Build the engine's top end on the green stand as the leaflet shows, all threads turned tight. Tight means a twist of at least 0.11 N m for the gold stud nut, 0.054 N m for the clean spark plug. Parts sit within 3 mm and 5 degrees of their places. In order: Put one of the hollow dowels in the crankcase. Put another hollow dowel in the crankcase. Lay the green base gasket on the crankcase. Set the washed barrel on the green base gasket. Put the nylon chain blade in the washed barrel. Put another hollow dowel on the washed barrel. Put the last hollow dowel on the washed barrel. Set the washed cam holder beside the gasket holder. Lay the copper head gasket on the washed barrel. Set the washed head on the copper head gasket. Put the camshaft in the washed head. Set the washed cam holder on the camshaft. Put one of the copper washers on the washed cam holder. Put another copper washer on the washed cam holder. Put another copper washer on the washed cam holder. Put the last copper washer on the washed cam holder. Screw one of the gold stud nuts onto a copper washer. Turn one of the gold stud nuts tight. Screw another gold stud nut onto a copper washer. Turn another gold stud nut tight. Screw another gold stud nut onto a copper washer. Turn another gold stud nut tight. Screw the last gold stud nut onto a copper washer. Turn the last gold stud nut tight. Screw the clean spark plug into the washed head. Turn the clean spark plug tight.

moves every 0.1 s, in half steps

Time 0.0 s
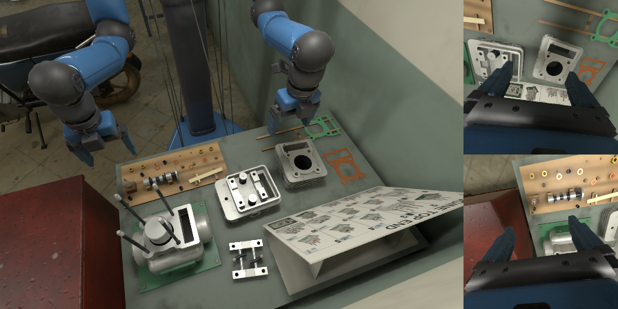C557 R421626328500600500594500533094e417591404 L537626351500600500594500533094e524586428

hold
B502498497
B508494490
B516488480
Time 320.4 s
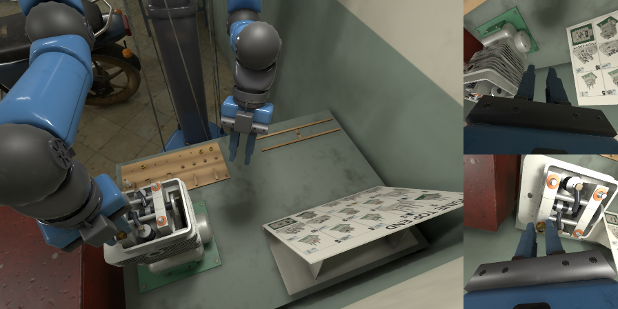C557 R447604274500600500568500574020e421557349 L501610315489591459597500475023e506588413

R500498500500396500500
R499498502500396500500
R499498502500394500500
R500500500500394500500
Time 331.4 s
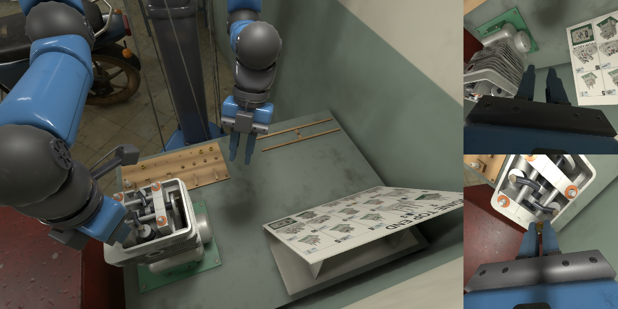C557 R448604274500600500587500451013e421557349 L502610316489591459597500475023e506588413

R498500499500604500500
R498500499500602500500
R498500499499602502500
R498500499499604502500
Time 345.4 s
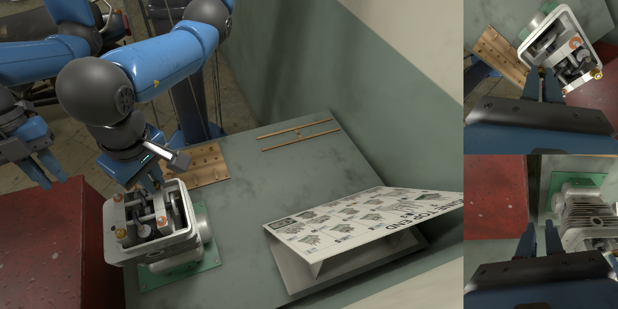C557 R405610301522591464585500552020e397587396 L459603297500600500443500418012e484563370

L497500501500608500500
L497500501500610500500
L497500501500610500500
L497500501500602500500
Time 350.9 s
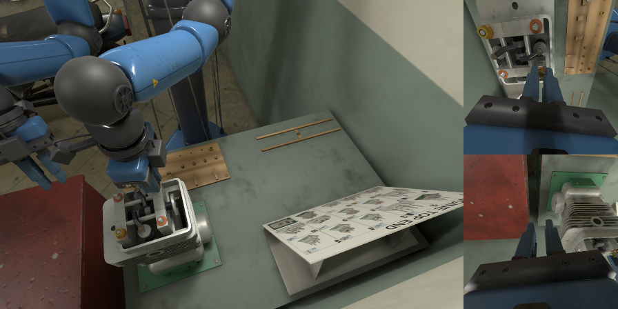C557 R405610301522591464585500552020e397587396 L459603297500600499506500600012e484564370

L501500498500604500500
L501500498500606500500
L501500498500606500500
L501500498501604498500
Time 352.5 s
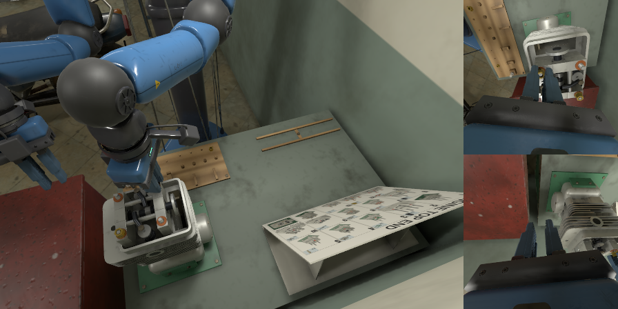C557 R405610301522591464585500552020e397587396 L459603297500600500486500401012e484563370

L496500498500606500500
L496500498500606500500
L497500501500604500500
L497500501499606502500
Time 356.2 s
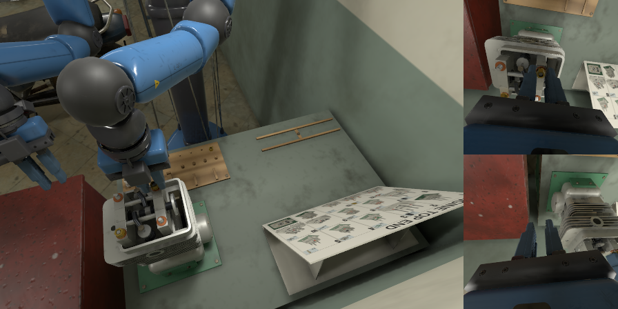C557 R405610301522591464585500552020e397587396 L459603297500600500594500535019e484564370

L499500502500394500500
L499500502500394500500
L500500500500396500500
L500498500499396502500
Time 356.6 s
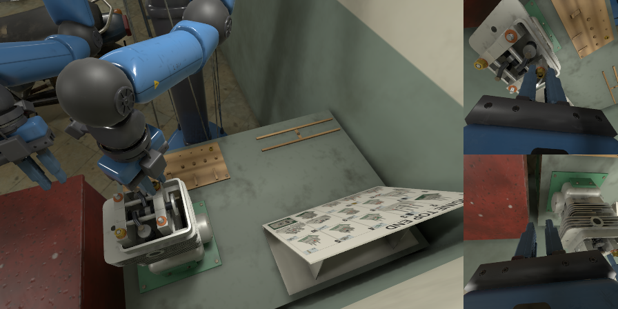C557 R405610301522591464585500552020e397587396 L459603297501600500539500592019e484563370

L500498500499396502500
L501500503500396500500
L501500503500418500500
L500500500500462500500
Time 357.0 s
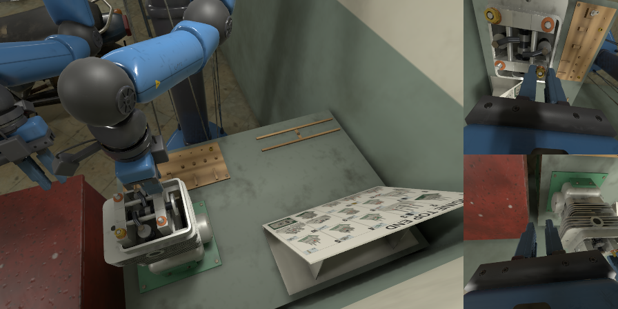C557 R405610301522591464585500552020e397587396 L459603297500600500473500596019e484564370

hold
hold
L500498500500500500500
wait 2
L499500502500500500489
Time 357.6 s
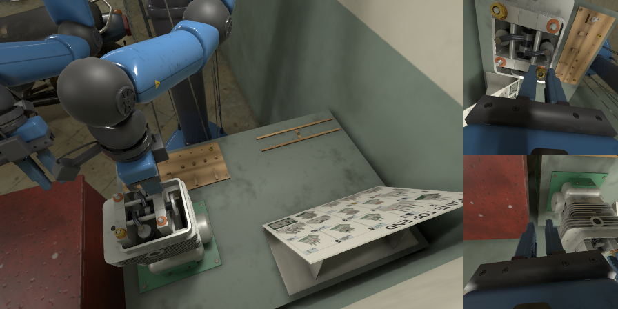C557 R405610301522591464585500552020e397587396 L459603297500600500464500593019e484564370

hold
hold
hold
hold
hold
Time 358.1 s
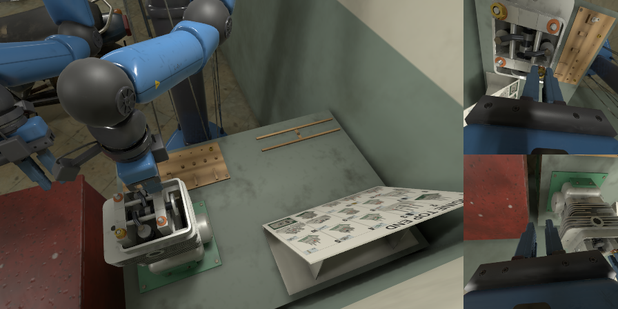C557 R405610301522591464585500552020e397587396 L459603297500600500464500593012e484564370

L499500502500524500495
L499500502500568500500
L499500502500596500500
L499500502500604500500
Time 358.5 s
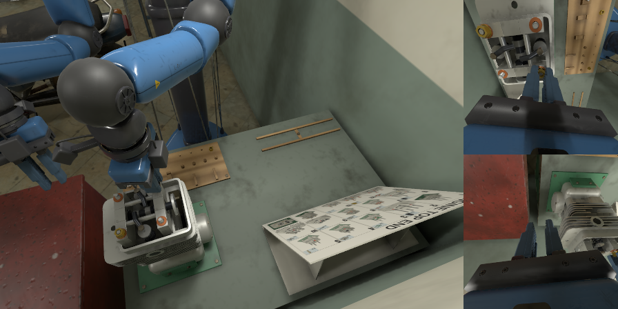C557 R405610301522591464585500552020e397587396 L459603297500600500507500600012e484564370

L499500502500604500500
L499500502500604500500
L499500502501604498500
L501500503501606498500
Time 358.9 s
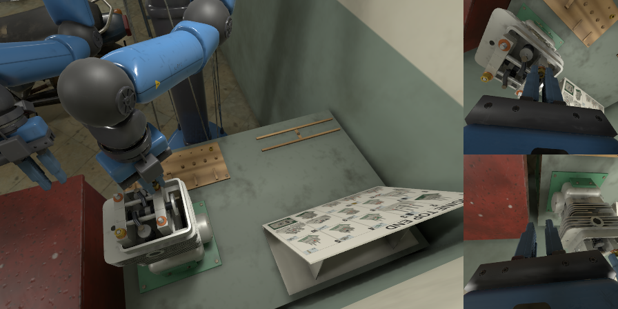C557 R405610301522591464585500552020e397587396 L459603297500600500576500564012e484564370

L501500503500606500500
L501500503500604500500
L501500503501604498500
L501500503501604498500
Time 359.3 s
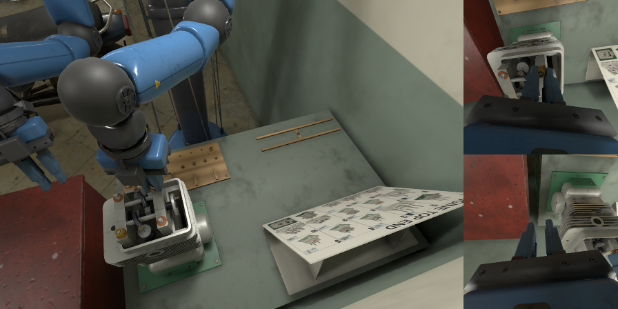C557 R405610301522591464585500552020e397587396 L459603297500600499600500499012e484564370

L501500503501604498500
L501500503501606498500
L501500503501604498500
L501500503501604498500
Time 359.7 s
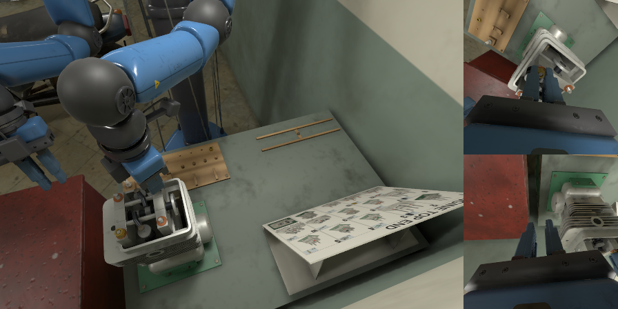C557 R405610301522591464585500552020e397587396 L459603297500600499561499421012e484564370

L501500503501604498500
L501500503501606498500
L501500503503606499500
L501500503502604501500
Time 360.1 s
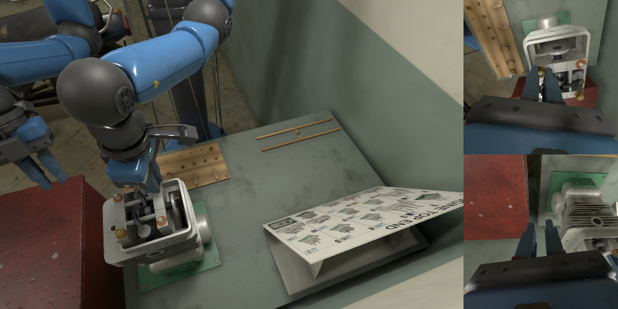C557 R405610301522591464585500552020e397587396 L459603297500600500485500401012e484564370

L501500503500604500500
L501500503500604500500
L501500503500604500500
L502500501500606500500
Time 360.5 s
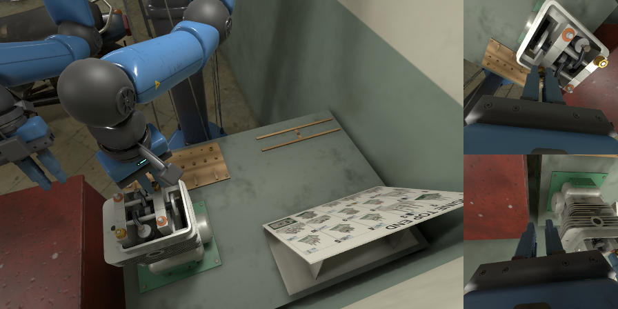C557 R405610301522591464585500552020e397587396 L459603297500600500419500442012e484564370

L502500501501606498500
L502500501501604498500
L501500503500580500500
L501500503500538500500
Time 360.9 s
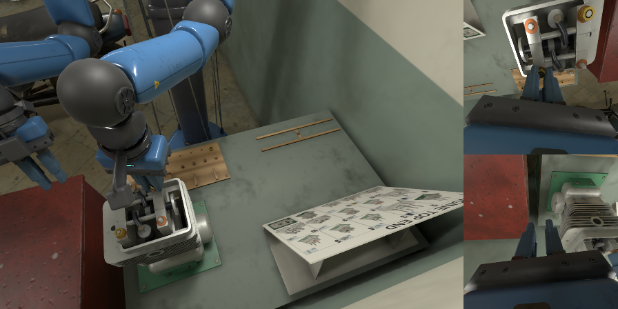C557 R405610301522591464585500552020e397587396 L459603297500600500400500506012e484564370

hold
hold
L499500502500500500510
L499500502500500500507
hold
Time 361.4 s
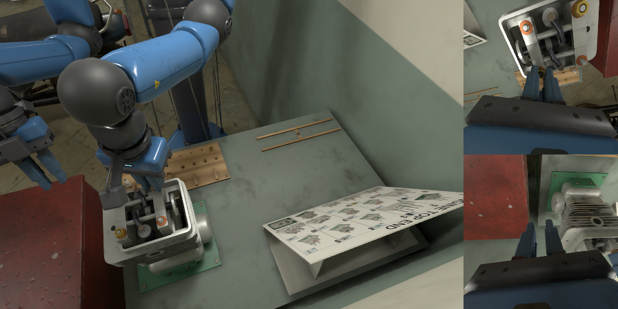C557 R405610301522591464585500552020e397587396 L459603297500600500401500516012e484564370

hold
hold
hold
L501498498500492500500
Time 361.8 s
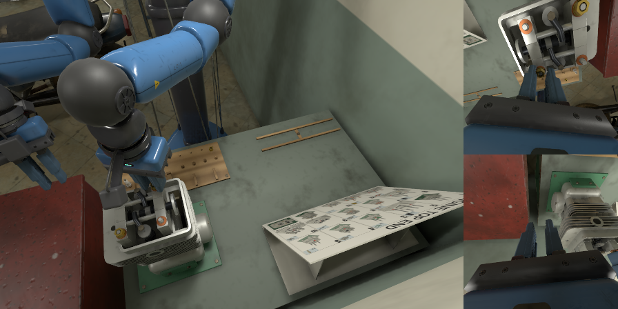C557 R405610301522591464585500552020e397587396 L459604297500600500401500515019e484564370

L503498499500454500500
L502500501500416500500
L499500502500398500500
L499500502500394500500
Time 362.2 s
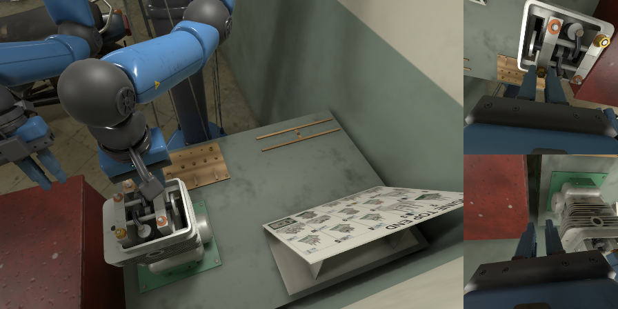C557 R405610301522591464585500552020e397587396 L459604297500600500412500453019e484564370

L500498500500396500500
L500498500500396500500
L500500500500394500500
L500500500500396500500
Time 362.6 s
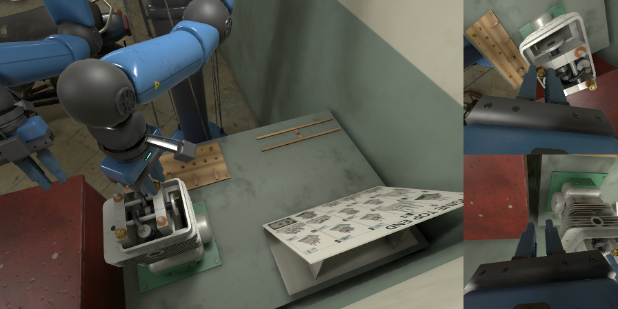C557 R405610301522591464585500552020e397587396 L459604297500600500473500404019e484564370

L500500500498396499500
L500498500498396499500
L499500502499396502500
L500500500499394502500
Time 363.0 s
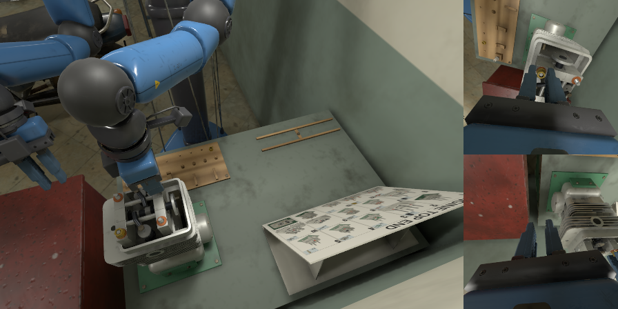C557 R405610301522591464585500552020e397587396 L459604297500600500550500414019e484564370

L500500500500394500500
L500498500500396500500
L500498500500396500500
L500500500500396500500
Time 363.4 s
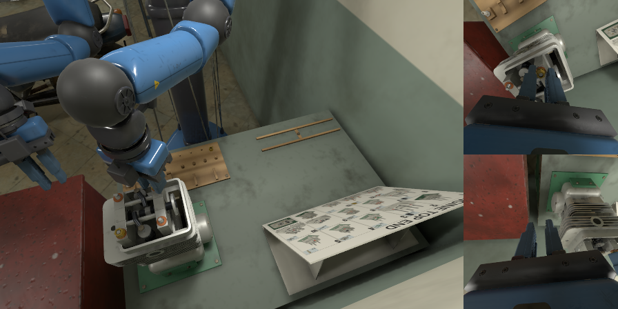C557 R405610301522591464585500552020e397587396 L459603297501600500597499476019e484564370

L499500502500396500500
L499498502499396502500
L500498500499394502500
L500500500500394500500
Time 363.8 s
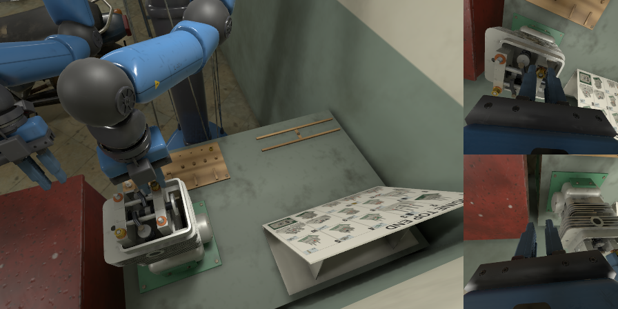C557 R405610301522591464585500552020e397587396 L459603297500600500584500554019e484564370

L500500500500396500500
L500500500500396500500
L500500500500394500500
L500498500500396500500
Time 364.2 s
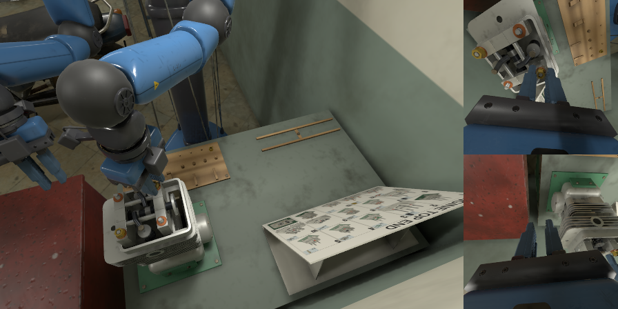C557 R405610301522591464585500552020e397587396 L459604297500600500529500596019e484563370

L500498500500396500500
L500500500498402499500
L499500502498438499500
hold
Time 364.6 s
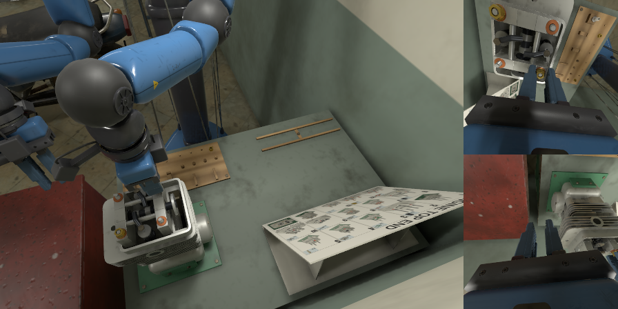C557 R405610301522591464585500552020e397587396 L459603297501600500463500593019e484564370

hold
hold
L500500500500500500489
hold
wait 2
